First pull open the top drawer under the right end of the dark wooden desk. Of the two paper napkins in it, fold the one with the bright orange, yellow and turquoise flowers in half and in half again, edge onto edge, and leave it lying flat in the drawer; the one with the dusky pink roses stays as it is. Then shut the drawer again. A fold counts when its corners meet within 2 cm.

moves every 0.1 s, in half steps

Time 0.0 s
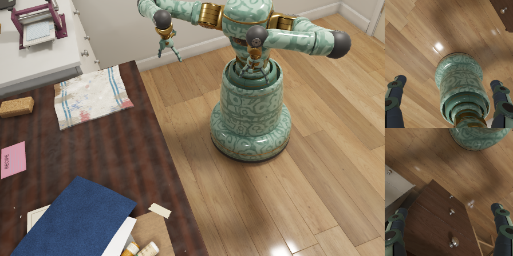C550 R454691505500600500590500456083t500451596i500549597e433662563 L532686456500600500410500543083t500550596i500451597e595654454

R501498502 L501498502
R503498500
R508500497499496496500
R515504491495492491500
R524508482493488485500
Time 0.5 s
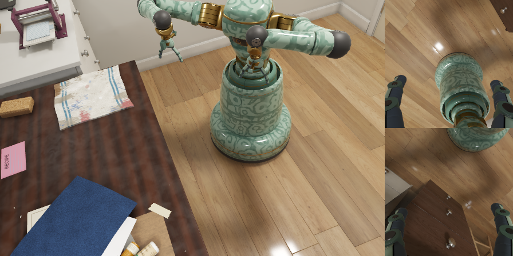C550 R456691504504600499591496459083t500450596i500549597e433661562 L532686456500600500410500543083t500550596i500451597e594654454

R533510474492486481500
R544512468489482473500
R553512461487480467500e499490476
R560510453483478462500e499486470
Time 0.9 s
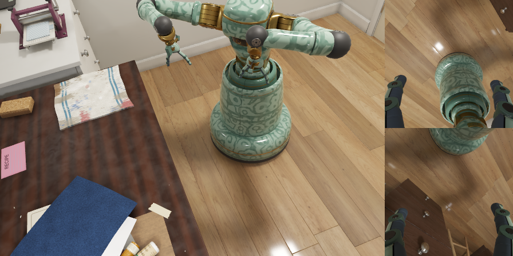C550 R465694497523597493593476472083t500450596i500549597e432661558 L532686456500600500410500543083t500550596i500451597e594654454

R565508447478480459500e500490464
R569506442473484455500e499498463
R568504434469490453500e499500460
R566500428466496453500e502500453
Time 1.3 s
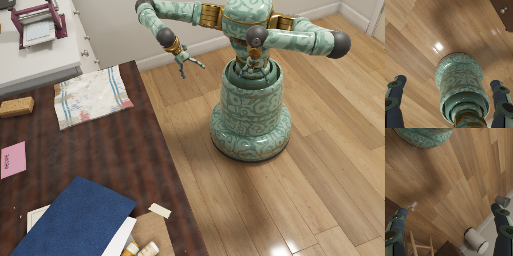C550 R480696484554582481582444491083t500450596i500549597e432659550 L532686456500600500410500543083t500550596i500451597e594654454

R560498421464504454500e502502450
R549500414462514458500e504508446
R535504405460526465500e505512445
R517508401461536472500e507514447
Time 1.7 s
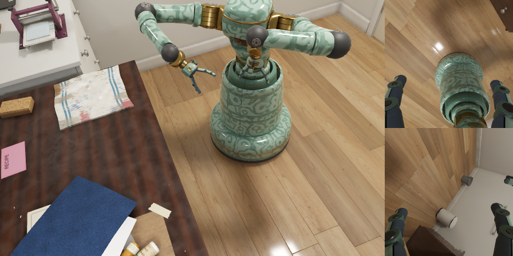C550 R490696464572554456561421503083t500450596i500549597e433660540 L532686456500600500410500543083t500550596i500451597e594654454

R499512402464546480500e508516448
R479520405470554491500e509518447
R463528410474562500500e512518447 Le499502498
R447536419479568509500e517520446 L501500502
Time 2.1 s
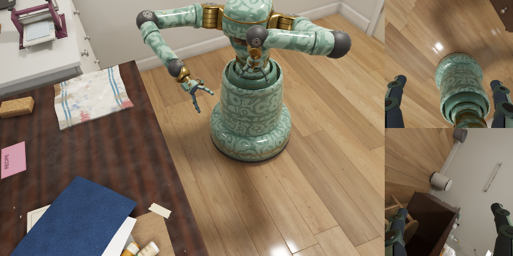C550 R487700443552534422555416500083t500450596i500549597e435663529 L532686456500600500410500543083t500550596i500451597e594654454

R434544435488570517500e516520452
R426546454494570525500e520514451
R422550472502570532500e522516453
R421550490509568534500e523518454
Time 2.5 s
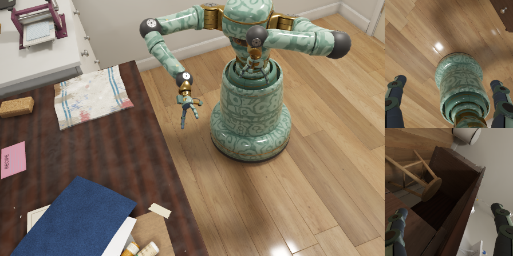C550 R470710432501534406562426474083t500450596i500549597e439667519 L533686456500600500410500543083t500550596i500451597e594654454

R425552508514564537500e521518461
R432546523519560541500e522520463
R441540535524556540500e523520464
R449534542525550539500e523518467
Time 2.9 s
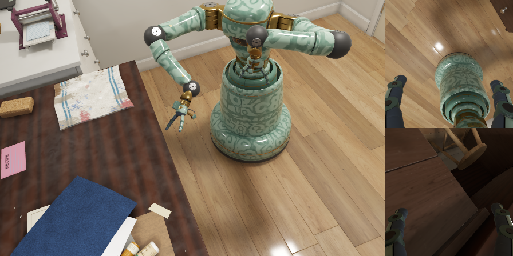C550 R455721436451539422560450438083t500450596i500549597e444670512 L533686456500600500410500543083t500550596i500451597e595654454

R458526548527546538500e521518471
R467518549527542535500
R477512548527536532500
R483506544524530527500
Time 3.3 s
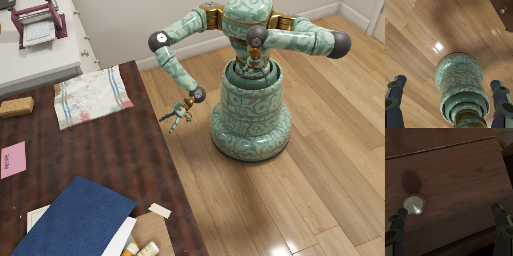C550 R447726446421535449547480414083t500450596i500549597e448673507 L533686456500600500410500543083t500550596i500451597e595654454

R490502536520524522500
R493500531518518519500
R496498524514514515500
R498498517509510508500
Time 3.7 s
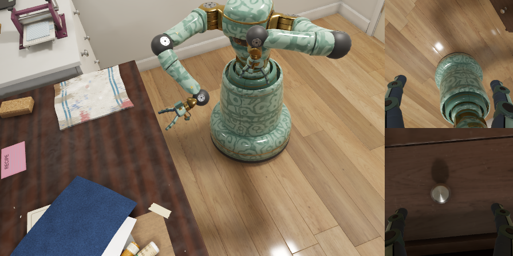C550 R445726453410528466535498406083t500450596i500549597e450675504 L533686456500600500410500543083t500550596i500451597e595654454

hold
hold
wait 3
R500496503
hold
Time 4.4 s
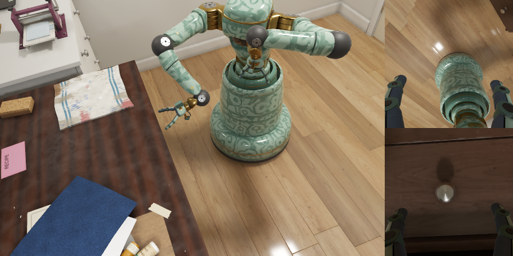C550 R445726454409528468533500406083t500450596i500549597e450675504 L533686456500600500410500543083t500550596i500451597e595654454

hold
R501498502
hold
Rt500504500i500494500 L503498500500502500500t500498500i500502500
R493500501t500512500i500488500 L514496495500510500500t500492503i500512504
R487502500t500512500i500489500 L527494486500520500500t500497500i500504500
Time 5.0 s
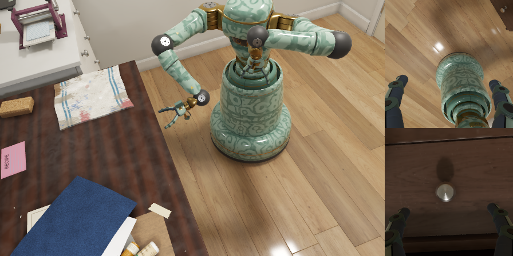C550 R444726454409528468533500406076t500456597i500543597e450675504 L534686456500600500411500546082t500547597i500454598e596655455

R483502498t500510499i500490499 L543494477500532500500t500497499i500503499
R479504496t500507500i500489500 L553492471500542500500
R475504497t500505500i500495500 L558490467500546500500t500497499i500502499
R475504497498500501500t500505500i500495500 L560490466500546500500t500491500i500504500
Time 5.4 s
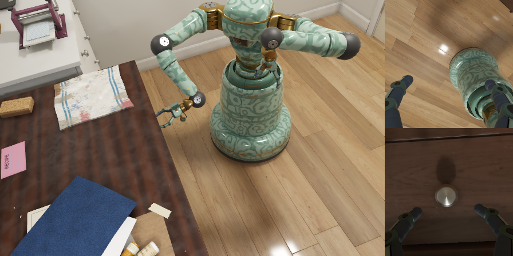C550 R440727453409528468533500406053t500467597i500531597e449675505 L544684450500600501427500569075t500543596i500458597e604658457

R476504496t500505500i500496500 L561490465500548500500t500496500i500504500
R476506496t500501500i500489499e493516508 L561490465498548501500t500492500i500510500
R478506497i500498500e492520509 L560492466498548501500t500497501i500507501
R478504497t500501500e493518508 L560490466499548498500t500490501i500518500
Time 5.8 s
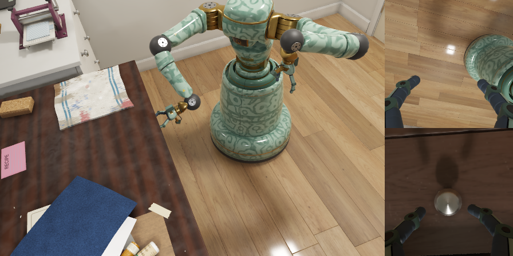C550 R435729451409527468533500406043t500470597i500524597e447678507 L557683442499600500455500589058t500535597i500466597e613662462

R480502498t500502500e495514506 L560490466499548498500t500495500i500503500
R483504498500500500500e496514505 L560490466500548500500t500494499i500507499
R485504497e498512504 L558490467500548500500t500495499i500505499
R486502495t500501500 L555490470500546500500t500494499i500505499
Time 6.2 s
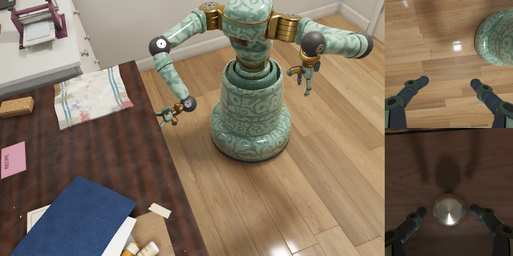C550 R431730450409527468533500406044t500472597i500527597e446680509 L569681435500600500484500599043t500528597i500474597e618665465

R488502497 L546492474500538500500t500493500i500505500
R489502499t500505500i500495500 L534494481499528498500e506494508
R493500501e498510504 L518496491499516498500t500498500i500504500
Rt500505500i500495500 Lt500489497i500517495
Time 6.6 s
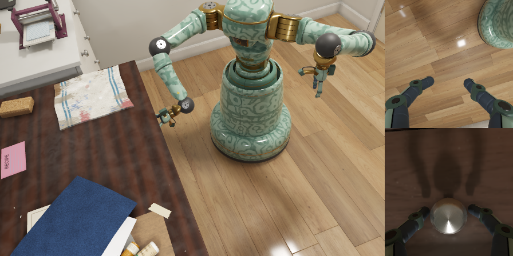C550 R429730449409527468533500406037t500475597i500524597e446681509 L578680430500600500510500600030t500521596i500480597e621664467

Rt500505500i500495500 L498498501500500500500t500495499i500508498
Rt500505500i500495500 Lt500501501i500497501
Rt500506500i500495500 L500498503
Rt500501500i500495500
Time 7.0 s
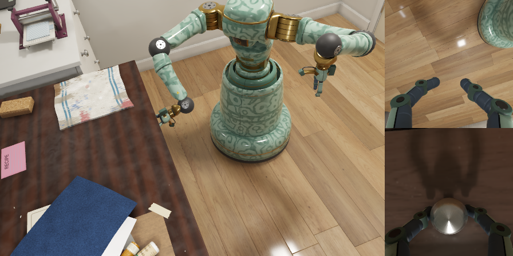C550 R429730449409527468533500406028t500480597i500519597e445681509 L578680429500600500510500600024t500518596i500484596e620664467

Rt500502499i500498499
Rt500513496i500483494
Rt500523490i500471485
R505498504t500528485i500465476
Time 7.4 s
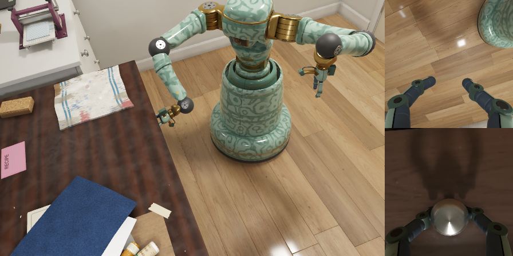C550 R428730449409527468533500406020t500484596i500515596e445681509 L578680430500600500510500600027t500519597i500481597e621664467

R525498509502500496500i500467477
R548496516504498492500t500525486i500467478
R574496523504496489500
R588496528505496486500i500469479
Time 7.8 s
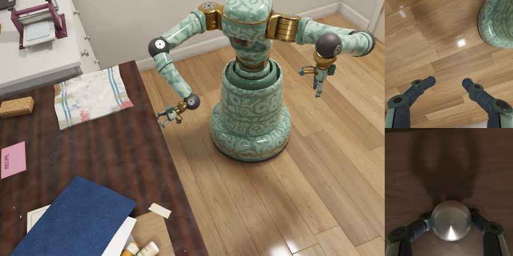C550 R438731453411534469534500406012t500487594i500510594e445681509 L578680430500600500510500600028t500519597i500481597e621665468

R586494529505498486500i500472481
R583494529505498486500e513502485
R583494529505498486500e518498478
R585494528505498486500e518504478
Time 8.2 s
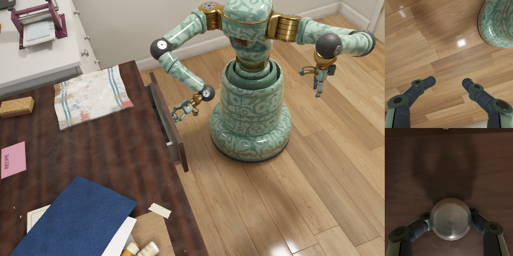C550 R455731459416543468535500407010t500489594i500509594e447681507 L578680430500600500510500600028t500519597i500481597e621664467

R583496529506498485500e521512478
R583496529506498485500e528504474
R582494527505500486500t500520489i500473482e536492465
R582494527505500486500e541482461
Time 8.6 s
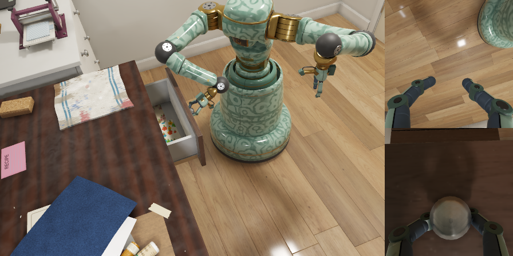C550 R471731465421553469537500407009t500489594i500509594e452681502 L578680430500600500510500600028t500519597i500481597e621664467

R583496529505498486500e545478460
R583496529506498485500e551476461
R583494529506500485500e556478461
R583494529505500486500e560478463
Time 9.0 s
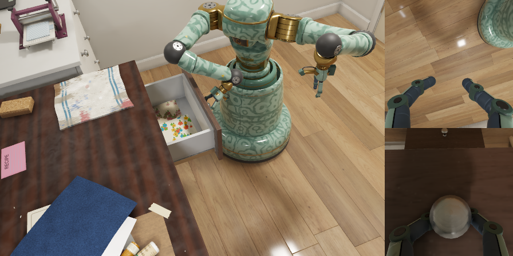C550 R488731470428562470538500408007t500490593i500509594e463677494 L578680430500600500510500600028t500519597i500481597e621665467

R583496529505498486500e563478466
R581496529506498485500e563476471
R571494526506500488500e556478477
R557494521504500489500t500517491e551480483
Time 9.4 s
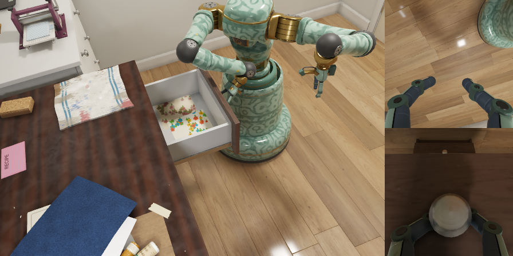C550 R504731476434570472540500408005t500492593i500508594e475672488 L578680429500600500510500600028t500519597i500481597e621664467

R534496514e531488491
hold
hold
R501496502
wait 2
L498496504
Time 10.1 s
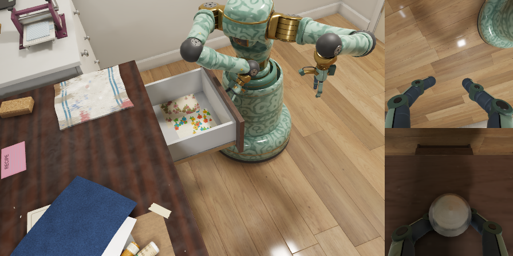C550 R506731477436571472540500408005t500492593i500508594e479671487 L578680430500600500510500600028t500519597i500481597e620664467

hold
hold
hold
Rt500509496i500485493
Rt500501500i500499500e504490499
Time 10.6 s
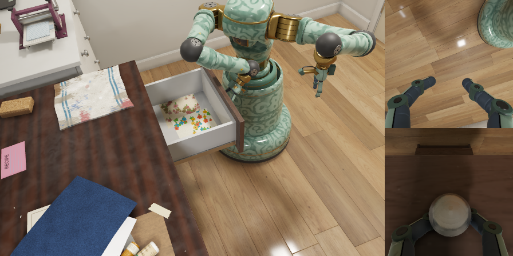C550 R506731477436571472540500408006t500491594i500508594e479671487 L578680430500600500510500600028t500519597i500481597e620664467

R502496503t500498500i500502500
Rt500497500i500503500
Rt500489501i500511501
Rt500479501i500521501
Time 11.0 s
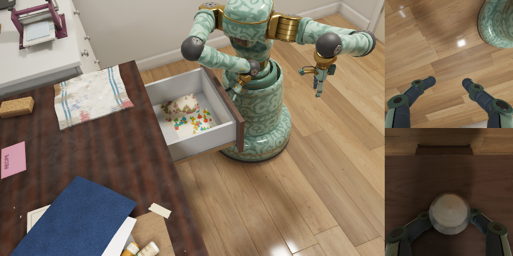C550 R507731477436571472540500408022t500483595i500515595e480669487 L578680430500600500510500600028t500519597i500481597e620664467

Rt500481501i500522501
Rt500490501i500512501
Rt500495501i500503501
hold
Ri500499500e500494500
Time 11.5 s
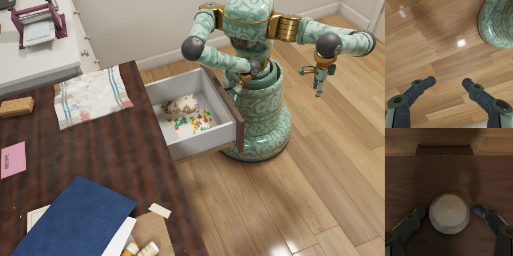C550 R507731477436571472540500408050t500470596i500531597e480669487 L578680430500600500510500600028t500519597i500481597e620664467

R498498501e507488499
R501498502e514486499
R502500503e512486499
R511490507502500493500t500498500i500502500e501486502
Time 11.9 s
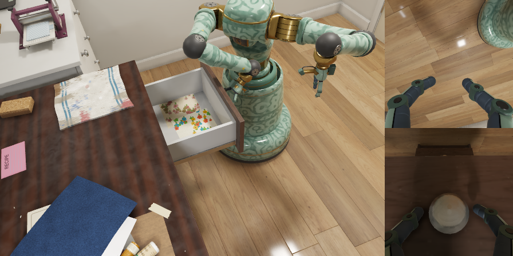C550 R507731477436571472539500408052t500468597i500530597e482666486 L578680430500600500510500600028t500519597i500481597e620664467

R520474510506500482500t500500499e485482507
R527450509512498470500t500498500i500504500
R526426505518498461500
R519406498520496457500t500495500i500506500
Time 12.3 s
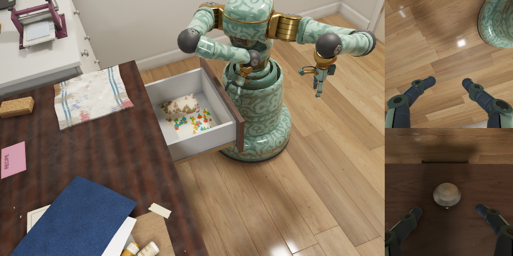C550 R512723478448582477540500408056t500466596i500533597e476661489 L578680430500600500510500600028t500519597i500481597e620664467

R507394489520494457500t500496500
R490396480519492460500t500495500i500506500
R469406473519492460500
R443432466517496464500
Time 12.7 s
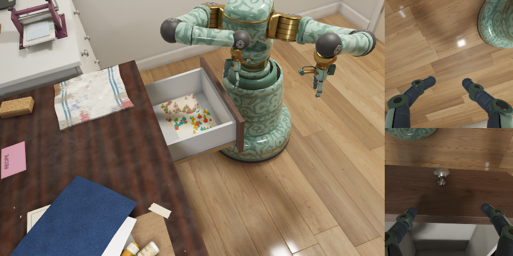C550 R512700474481598491545500411068t500460596i500539597e461655499 L578680430500600500510500600028t500519597i500481597e620664467

R416470461513498472500
R413508464510498480500
R432538472506500485500
R463554485505500491500
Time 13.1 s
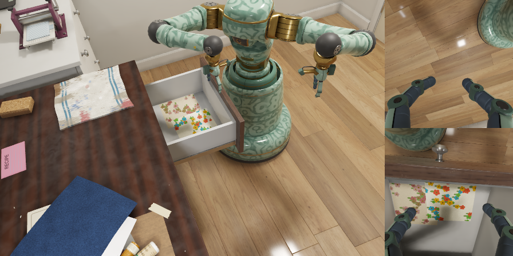C550 R496700466498600499546500411070t500460596i500540597e448662508 L578680430500600500510500600028t500519597i500481597e620664467

R494556499
R520544510e507520487
R537524515e515502483
R549508518e523496477
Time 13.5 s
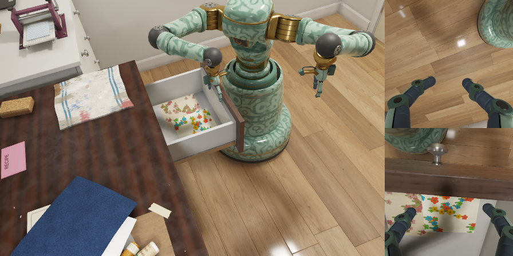C550 R498709467499600500546501411070t500460596i500540597e449667506 L578680430500600500510500600028t500519597i500481597e620664467

R561500523
R568502528
R564500526
R554498521
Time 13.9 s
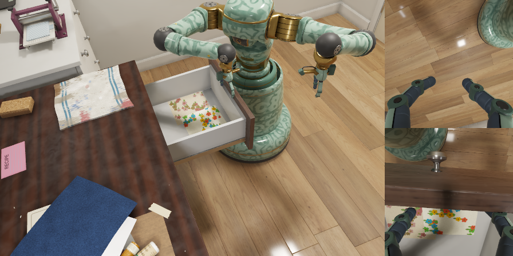C550 R511710472499600500545500411070t500460596i500541597e455666500 L578680430500600500510500600028t500519597i500481597e621664467

R544498517i500499500
R524490512
R497472502
R472460494500494500500i500499500
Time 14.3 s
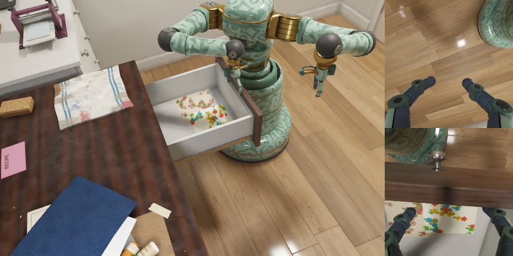C550 R516707473500600500546500411069t500460596i500540597e458664498 L578680430500600500510500600028t500519597i500481597e621664467

R455460487498484501500
R451476490498468501500t500504501i500494501
R456502496497450500500t500513501i500481501
R462520499497438500500t500503500i500495500 L500498503
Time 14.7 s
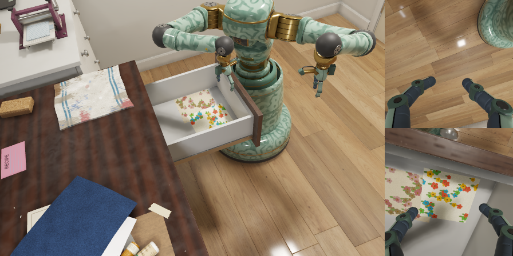C550 R507703471499600499565499424058t500464597i500533598e452664503 L578680430500600500510500600028t500519597i500481597e620664467

R466528501497432502500t500512499i500481498
R467532503497430502500t500496499i500503499e478520520
R467532503497430502500t500497499i500507499
R468532502496430501500t500496500i500509500
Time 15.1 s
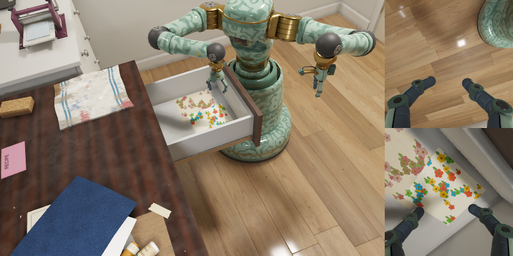C550 R500709471499600497591499459046t500468597i500525597e447668508 L578680430500600500510500600028t500519597i500481597e621664467

R468532502496428501500i500505500
R468530502498430501500t500503500i500500499
R468528502498434501500i500499500
R473526501497444500500t500505500i500495500
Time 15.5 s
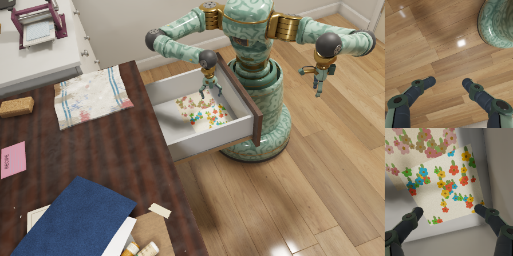C550 R493716471501600495599500515052t500468596i500531596e443674513 L578680430500600500510500600028t500519597i500481597e621664467

R478520502497454500500t500511499i500485499
R487512503498470501500t500503500i500494500
R494504502t500497500i500504500
hold
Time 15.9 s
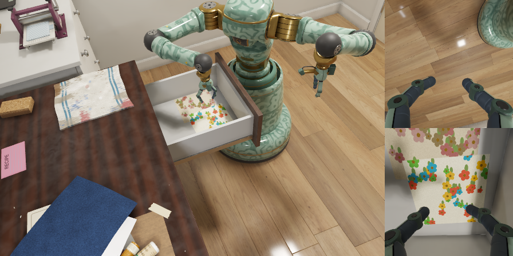C550 R490720471502600494593500537040t500473596i500524597e441676515 L578680430500600500510500600028t500519597i500481597e621664467

hold
hold
R503520490497498500500 L475502504499510498500
R508544478 L450508504498520497500
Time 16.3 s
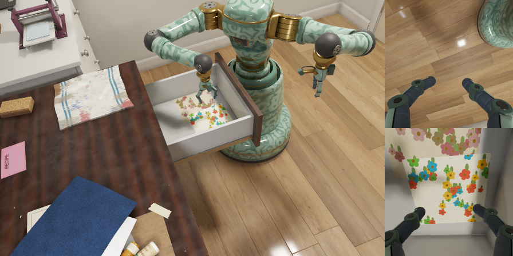C550 R490721470502600493593501537049t500470596i500530597e441677515 L576680430500600500513500599028t500519597i500481597e620664467

R511566469496500498500e517532476 L425512505496530495500
R511576466e520536474 L408516506496536495500
R508572474496500498500 L399516507496540495500
R505558486 L397518507494542495500
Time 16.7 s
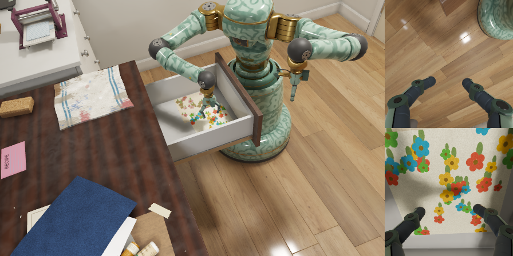C550 R492736463503600491593500537050t500470596i500530597e445684510 L558683430504600497537501593028t500519597i500481597e609662459

R502544496 L395518508494542495500e422482465
R499534496 L397518507495542494500e413486466
R494518489497502500500 L397516507496540495500e408494470
R487506480494504499500 L395518505496540495500e406496477
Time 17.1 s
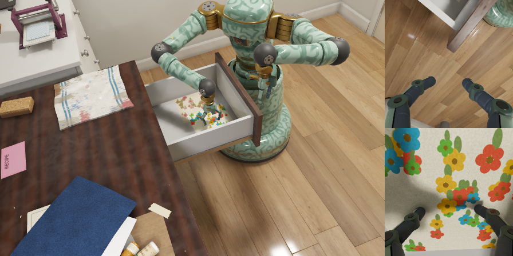C550 R492743461504599490593500537051t500470596i500532596e447688509 L535687431506599492564503577028t500519597i500481597e592659452

R482506474493504498500i500498501 L397520504495542494500
R481506472493504498500t500498500i500496501 L398518506494542495500
R481506472494504499500i500495501 L399522507495540496500
R483502475494504499500t500500501i500497501 L404528507496538495500
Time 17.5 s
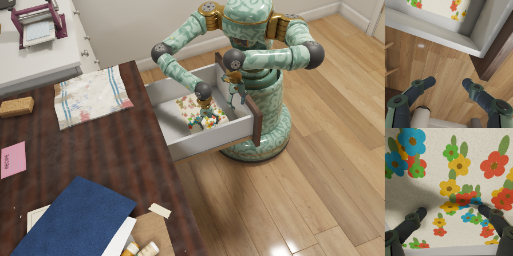C550 R488743455505599485594501534053t500472596i500535596e447688509 L513692432507599486584502554028t500519597i500481597e572659450

R489480486i500495501 L415540508496534495500
R492458503497502500500t500508500i500486501 L429552512496528495500
R488448537t500518496i500474496 L448562515496518498500
R479454564496500498500t500521494i500471492 L464570515497512500500
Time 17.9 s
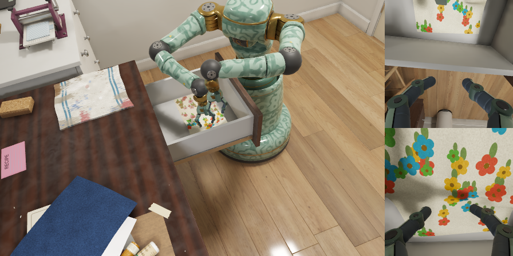C550 R486737456505598483594501533031t500480596i500522596e444685512 L497703434507598482593500536028t500519597i500481597e557664451

R480466569496500498500t500500501i500498500 L477576516
R484480558496500498500t500493503i500508503e472484549 L487576515
R490492533i500511504 L491576515
R497496512 L493574513
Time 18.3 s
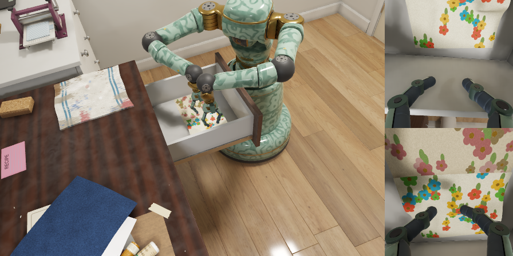C550 R482732467507598480594500533025t500482596i500518596e437682523 L493720437506598482594500533028t500519597i500481597e553672451

L494568512
L496554511
L498530507
hold
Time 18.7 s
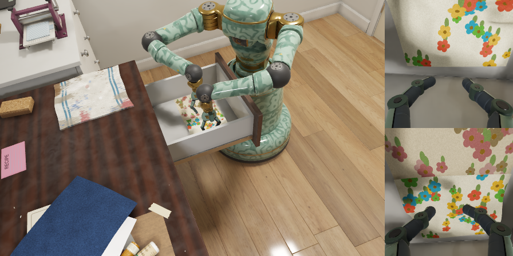C550 R482732468507598480594500533027t500481597i500519597e437682523 L492731439506598482594500533028t500519597i500481597e551678451

hold
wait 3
L504498499
hold
hold
